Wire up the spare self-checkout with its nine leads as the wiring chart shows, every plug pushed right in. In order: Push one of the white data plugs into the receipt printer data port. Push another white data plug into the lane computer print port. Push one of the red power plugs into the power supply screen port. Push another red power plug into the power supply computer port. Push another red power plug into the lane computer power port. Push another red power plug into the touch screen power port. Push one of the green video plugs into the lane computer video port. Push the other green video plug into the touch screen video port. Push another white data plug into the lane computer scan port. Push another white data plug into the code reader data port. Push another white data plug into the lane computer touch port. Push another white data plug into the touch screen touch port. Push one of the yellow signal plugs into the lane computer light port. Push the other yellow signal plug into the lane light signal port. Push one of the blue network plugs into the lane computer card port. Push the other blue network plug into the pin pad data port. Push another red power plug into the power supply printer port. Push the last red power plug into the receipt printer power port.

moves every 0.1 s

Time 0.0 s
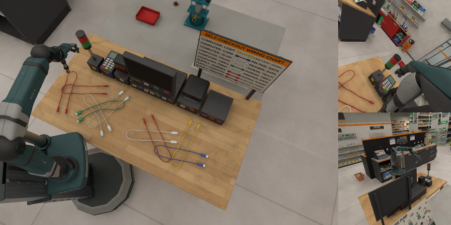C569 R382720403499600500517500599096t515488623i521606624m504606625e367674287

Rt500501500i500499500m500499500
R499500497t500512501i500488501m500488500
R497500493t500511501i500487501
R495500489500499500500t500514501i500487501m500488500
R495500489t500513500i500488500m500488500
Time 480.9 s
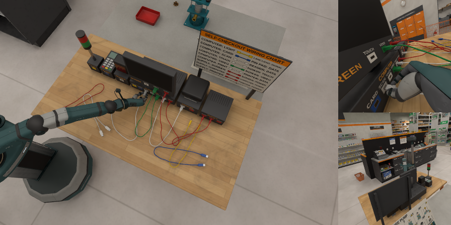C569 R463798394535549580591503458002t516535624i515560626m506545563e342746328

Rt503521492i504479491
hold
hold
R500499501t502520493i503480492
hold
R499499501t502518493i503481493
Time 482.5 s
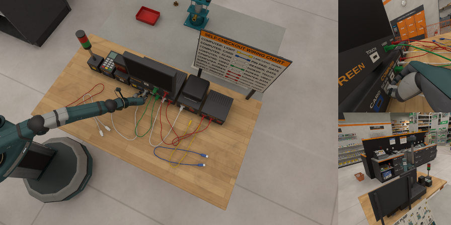C569 R463798395535549580591503458002t515535624i515561626m506545563e342748328

hold
hold
R500501505t504520492i504478491
R500501507t505532485i507467483m500500501
R500501508500499500500t506537480i508462478
Rt506537480
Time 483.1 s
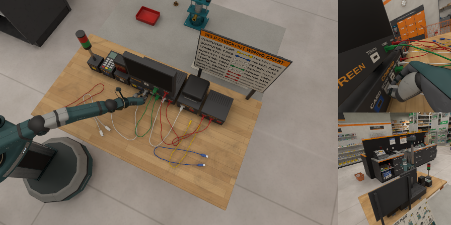C569 R464798396535549580591503459001t515536624i516560625m506545563e342749329

Rt507537480m500500499
hold
hold
R500501504
R500500502500500500500
hold
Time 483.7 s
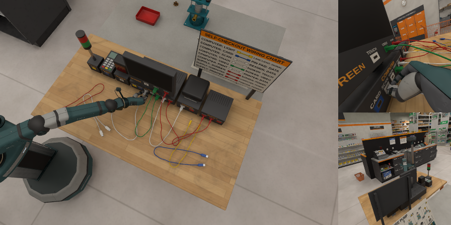C569 R464798396535549580591503458001t515537624i516560625m506545562e342748328

hold
hold
hold
R500501504
R500501506
R500502508500499500500
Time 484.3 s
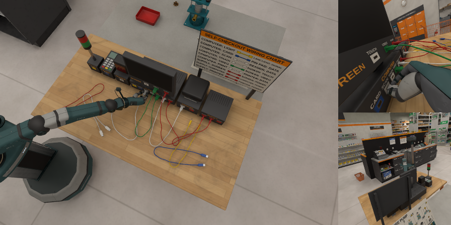C569 R464798396535549580591503458001t515537624i516560625m506545562e342749328

R500503510
R499503510
R499502510500499500500
R499500508
hold
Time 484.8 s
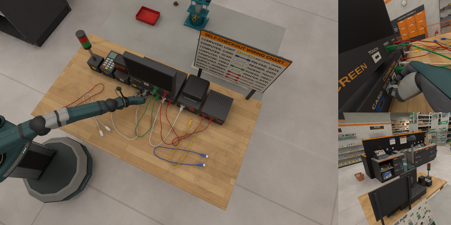C569 R464798397534549580591503459001t515537624i516561625m506545562e342751329

R500501507
R501502507
R501503507
R500504507t505537480
R499504508
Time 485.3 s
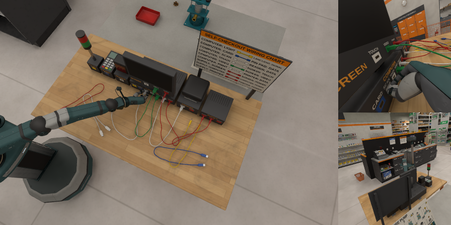C569 R464798397534549580591503459001t515537624i516560625m506545562e342752329

R499505509
R499504509
R499503509
hold
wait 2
R500502506t503520492i504479492
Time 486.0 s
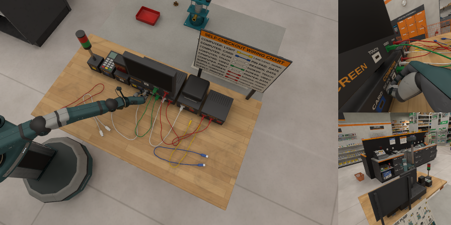C569 R464798397534549580591503459001t515537624i516560625m506545562e342752329

R500501503t501500500i500499500
R500500502500500500500t500498500i500502500
Rt500496500i499504500
R500501503t500493500i500506500m500500502
R500500502t500492500i500506500m500497504
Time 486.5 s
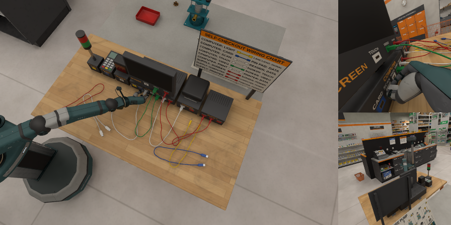C569 R464798397534549580591503459009t515530624i515563625m506545563e342751329

R500495500t500495500i500507500m500500506
R498490497t500499500m500498506
R495487490500501500500i499505500m500500507
R492488484i499498500
R491491483500501500500i500496500m500501503
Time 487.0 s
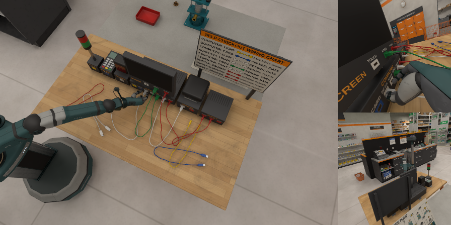C569 R462793392536549579590503457013t515528624i515570625m507543572e341741327

R492494486500501500500m500501502
R496497492
R498499497
hold
hold
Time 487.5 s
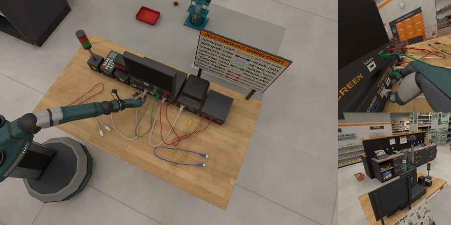C569 R461792389536549579590503457012t515528624i515566625m507544574e340734326

R497493495t500497500i500502500
R492486489500501500500
R479482485
R464485486
R452490491499498500500
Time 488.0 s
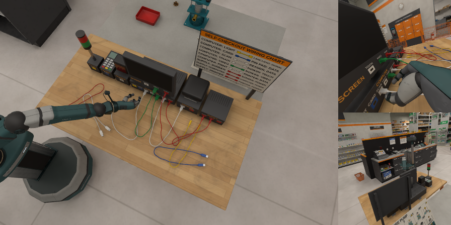C569 R450785383537549579590503456016t515525624i515568625m507544574e335720323

R446495496499497500500
R444498499500497500500
R443499500500496500500
R442499500500496500500
R442498500500496501500
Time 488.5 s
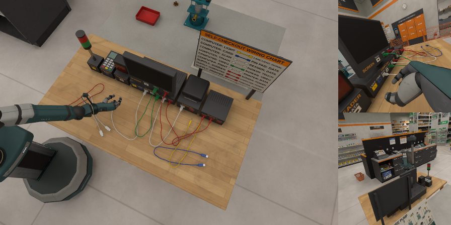C569 R422784381533549581592502461016t515525624i515568625m507544574e322701320

R442498500500495501500
R442499501499495500500
R444499501499495500500
R449499501500495500500
R460499501500496500500
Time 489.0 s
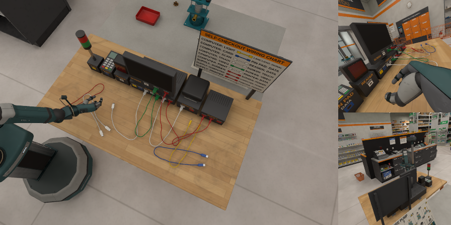C569 R394783380527549583595501468016t515525624i515568625m507544574e309689318

R472500502
R485500503500498501500
hold
hold
hold
hold
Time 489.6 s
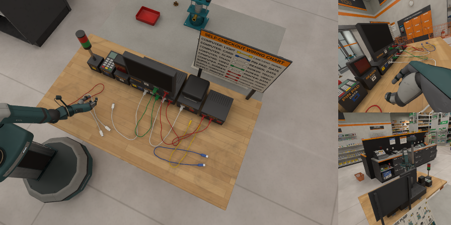C569 R389783381525549583595502470016t515525624i515568625m507544574e305687317

hold
B503500500
B511500500
R501500499 B523500500
B536500502
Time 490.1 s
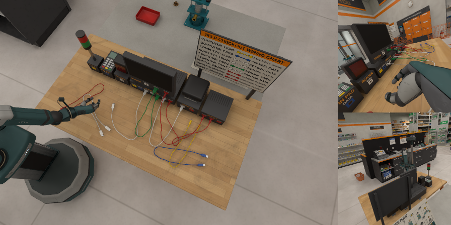C569 R395783377526549583595502469016t515525624i515568625m507544574e309687315

B548501504
B556501505
B563501502
B567501501
B569501500
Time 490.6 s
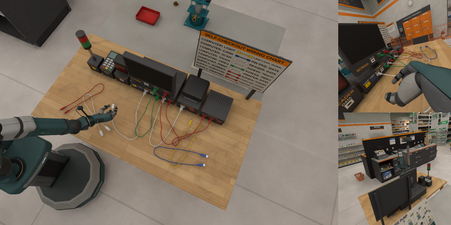C569 R423783364525549583595502470016t515525624i515568625m507544574e335687303

B567501499
B563501498
B557500498
B549500498
B538500499
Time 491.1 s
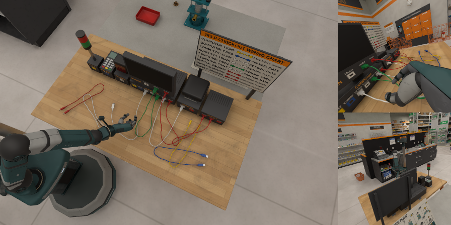C569 R450783351526549583595502469016t515525624i515568625m507544574e363687289

B526501500
B513501500
hold
hold
hold
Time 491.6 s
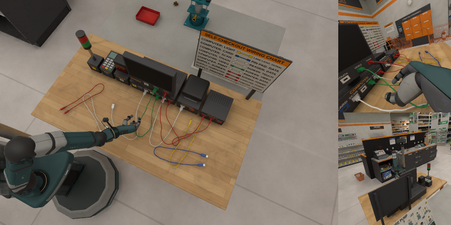C569 R454783349525549583595502470016t515525624i515568625m507544574e370687286

hold
hold
hold
R493501502500499500500 B500500500
R484502504500498500500
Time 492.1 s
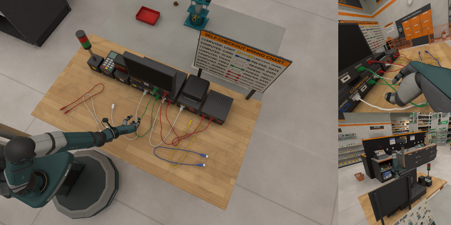C569 R452783350525549583595502470016t515525624i515568625m507544574e369687286

R472504507500496499500
R464506510500494499500
R458509513500493499500
R455512514500492500500
R454515515500492500500
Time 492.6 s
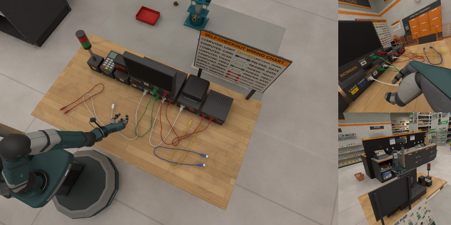C569 R432788355516549586598501481016t515525624i515568625m507544574e365686289

R455517515501491499500
R458519514501492499500
R462519512500492500500
R471514509500494500500
R480510506500496500500
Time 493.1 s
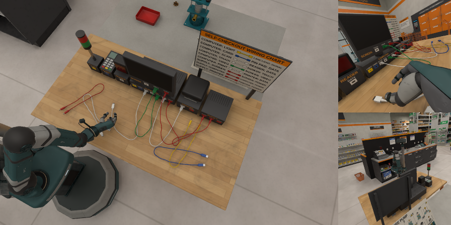C569 R414796360506549587600500493016t515525624i515568625m507544574e365689296

R490504504
hold
R498500501
hold
R500500501500500500500
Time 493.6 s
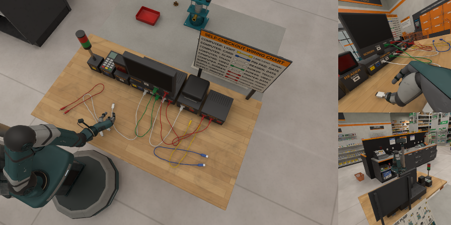C569 R412797361505549587600500495016t515525624i515568625m507544574e365689298

R500500500
R500500501
R500503509500499500500
R501506518500497500500
R502509527500496500500
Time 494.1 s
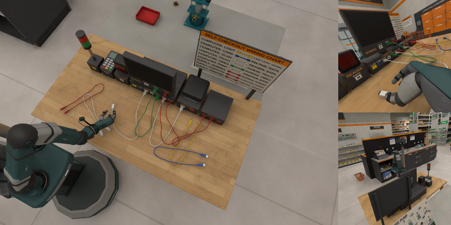C569 R413799366502549587600500497016t515525624i515568625m507544574e365691300

R503511530500496500500
R502512523500497500500
R501513513
R500514505
R499514501
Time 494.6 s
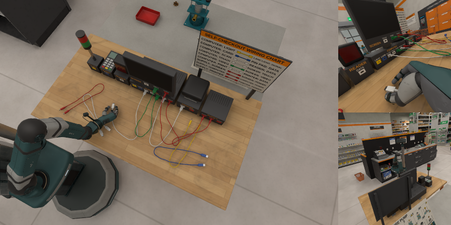C569 R413806374499549587600500501016t515525624i515568625m507544574e369698307

R500508500500500500500
R500503499
Rt499503500i500498500
Rt499508499i500493499m500500498
Rt500513497i501488497m500500497
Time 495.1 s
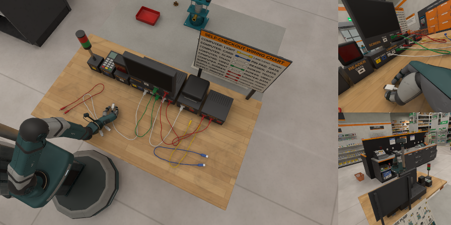C569 R413806374499548588600500501010t517529624i516565625m507544573e370699308

R500502500t500514496i501486496m500500497
R500502500t499512497i501489497m500500497
Rm500500497
R499502500i501491497m500500497
Rt499510497i501489497m500500497
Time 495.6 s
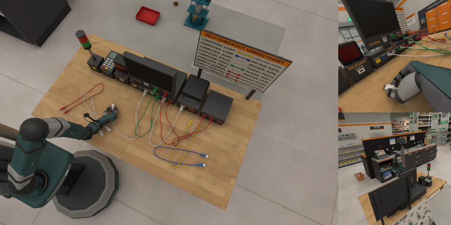C569 R413807374499548588600500501003t517534623i516560624m507544568e370699308

Rm500500497
Rm500500497
Rt500511497m500500497
hold
R500501500i502488496m500501498
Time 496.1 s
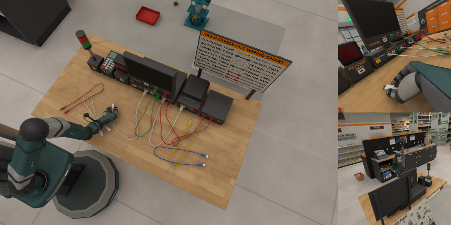C569 R413807374499548588600500501003t517534623i516560624m507544564e370699308

R500493500
R502483499500501500500
R513477491502504500500t500509497i501490497m500500499
R526478482503507500500t500505499i500495499
R538484475504510500500t500503499i500496499
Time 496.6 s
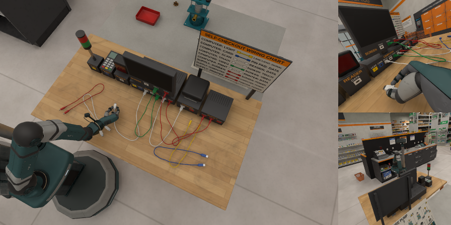C569 R420798370505546589600500494004t516534623i516561625m507545563e368694303

R544489472505512499500
R546492470506512499500t500504499m500500501
R547492470505512499500t501507498i501494498
R546493470505511499500t501508498i501492498
R542494472505510499500t501510497i501491497
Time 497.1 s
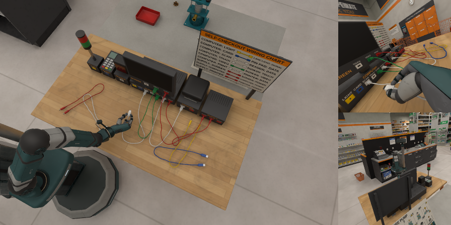C569 R444794356524537590597500474004t516534623i516560625m507545563e376695296

R533495478504508499500t501511497i502489497m500500499
R523496484502505499500t501509498i502491497
R512498490501503499500t500504499i500495499
Rt500503499i500496499
Rm500500501
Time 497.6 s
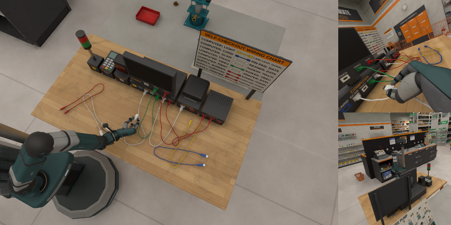C569 R452792350530534589595500468004t516533624i516561625m507545562e379696293

Rt501506499i501494499
Ri501494498
hold
R500500500
B496500500
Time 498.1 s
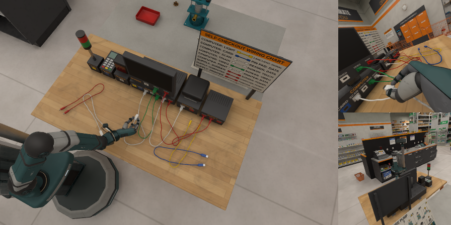C569 R452792350530534589595500468004t517533624i516560625m507545563e379696293

B488500500
B478500500
B468500500
B460500500
B453500500
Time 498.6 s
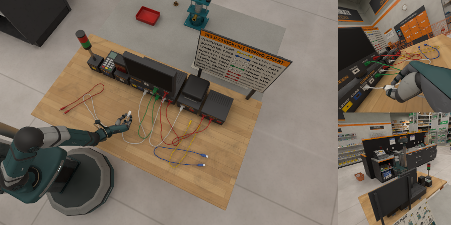C569 R439792356530534589595500468004t517533624i516560625m507545563e368696298

B446500500
B439500499
B434500499
B431500499
B429500499
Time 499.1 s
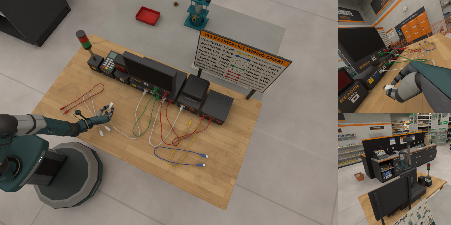C569 R410792370531534589595500467004t517534624i516560625m507545563e340696312

B427500498
B426500498
B427500499
B430500499
B433500499
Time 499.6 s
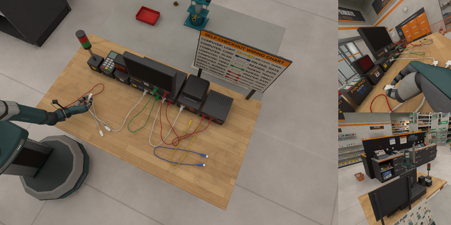C569 R377792386531534589594500467004t517534624i516560625m507545563e306696328

B437500499
B442500499
B450500499
B458500499
B465500499
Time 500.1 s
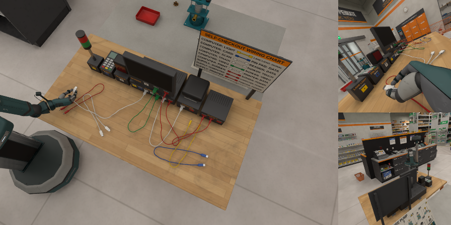C569 R353792397531534589594500467004t517534624i516560625m507545563e281696340

B473500499
B483500500
hold
hold
hold
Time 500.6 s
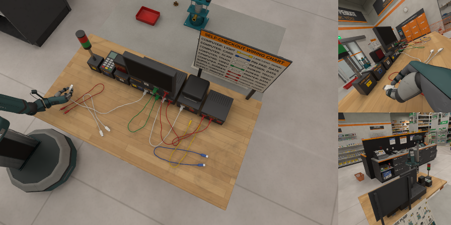C569 R348792400531534589594500467004t517534624i516561625m507545563e274696343

hold
hold
hold
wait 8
Rt500507498
hold
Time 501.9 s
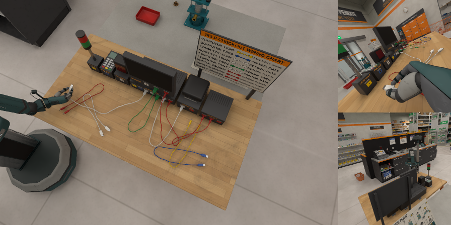C569 R348792400531534589594500467004t516534624i516561625m507545563e274696343

hold
hold
hold
hold
hold
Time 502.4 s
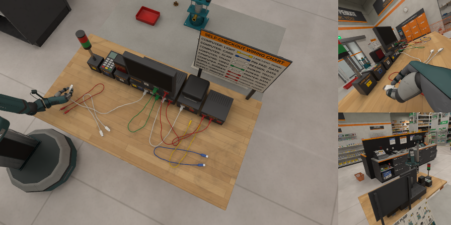C569 R348792400531534589594500467004t516534624i516561625m507545563e274696343

hold
R507497500499501500500
R516493500
R528487499498503501500
R537483499497503502500
R544480499497504502500i501493498
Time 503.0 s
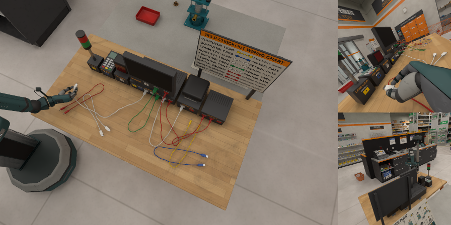C569 R358788400533537587593500464004t516534624i516561625m507545563e274696341

R548480498497504502500t501509498i501491498
R549482497496504502500t501510497i501490497
R551485497496503502500t501512496i502488496
R551495497496503502500t501513496i502486496m500500499
R552505497496503502500t501514495i502485495
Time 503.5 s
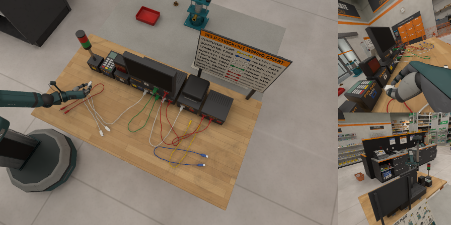C569 R384780400537543582591501459003t516535624i516561625m507545563e280700339

R551514496496503502500
R549518496497503502500
R548520497497502502500
R546519499497502501500
R539518502498501501500
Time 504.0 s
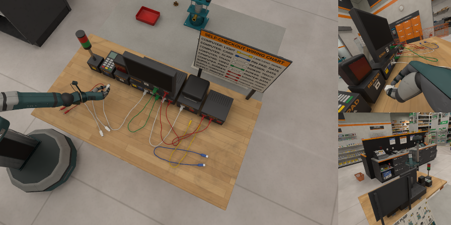C569 R409789400538550578589502455002t516535624i515560625m507545562e294718342

R530516506498500501500
R522514512
R517512516500499500500
R512511517
R508508514500499499500
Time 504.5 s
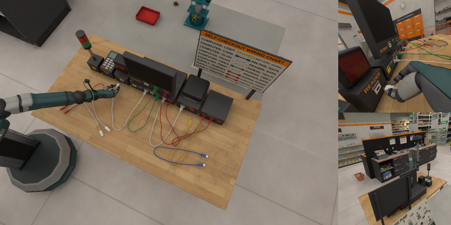C569 R420796407536552578590503456002t516535624i515560625m507545562e300735345

R504504508500499499500t501511496i502487495
Rt501507498i502492497
Rt501505498i501494498
Rm500500501
hold
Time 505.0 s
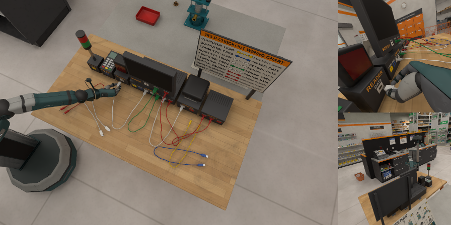C569 R421797409536551578590502457004t516534624i516560625m507545562e300739346

hold
R500499503501500499500
R501497506502500499500
R501498506
R501499503
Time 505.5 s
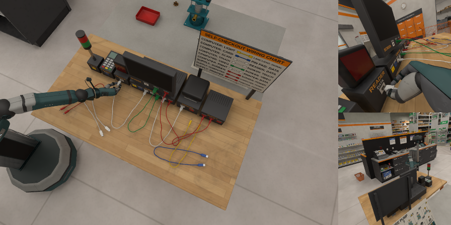C569 R421796411536550579590502457004t516534624i516560625m507545563e300740347

R501501501
R501501501
R502501501
R502501501500500499500
hold
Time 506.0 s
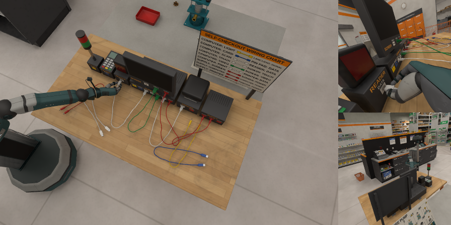C569 R422797411536550579590502457004t516534624i516560625m507545563e301742347

R501501500
R501501500
R502501501
hold
R501499500
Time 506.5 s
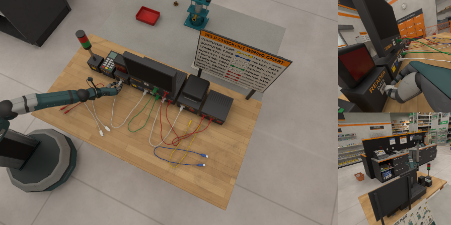C569 R423797412536550579590501457004t516534624i516560625m507545563e301743347

R500499500
R499499501
R498500501
R498500501
hold
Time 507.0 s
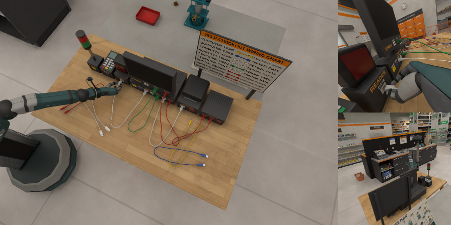C569 R422797412536549579591501458004t516534624i516561625m507545563e301743347

R501500501500500500500
R501500502
R501501502
Rt500508499i501492498
Rt501509498i502490497
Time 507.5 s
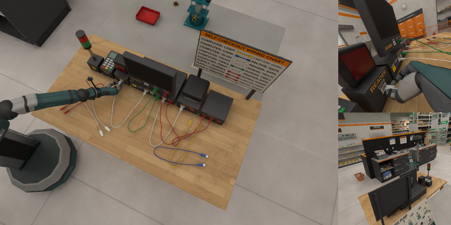C569 R422798412536549579591502458004t516534624i516560625m507545563e301744347

Rt501511497i502489496
Rt502512496i502487496
Rt502514495i502486495
Ri502485495
Rm500500499
